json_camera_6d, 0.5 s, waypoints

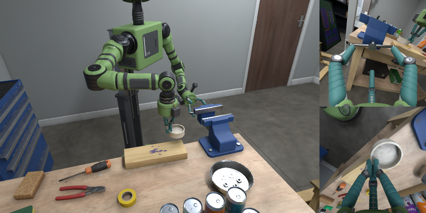R 38 101 919, 5 86 50, 99 -9 6, 5. L 206 8 1163, 24 47 -85, -68 -54 -49, 90. Camera 1519, -5 -87 -49
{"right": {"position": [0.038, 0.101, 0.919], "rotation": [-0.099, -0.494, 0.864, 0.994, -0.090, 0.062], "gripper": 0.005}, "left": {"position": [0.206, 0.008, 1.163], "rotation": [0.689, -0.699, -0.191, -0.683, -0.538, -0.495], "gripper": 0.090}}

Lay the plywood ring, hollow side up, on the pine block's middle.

{"right": {"position": [-0.055, 0.145, 0.874], "rotation": [0.092, -0.500, 0.861, 0.995, 0.009, -0.101], "gripper": 0.000}, "left": {"position": [0.206, 0.008, 1.163], "rotation": [0.690, -0.699, -0.188, -0.681, -0.539, -0.496], "gripper": 0.090}}
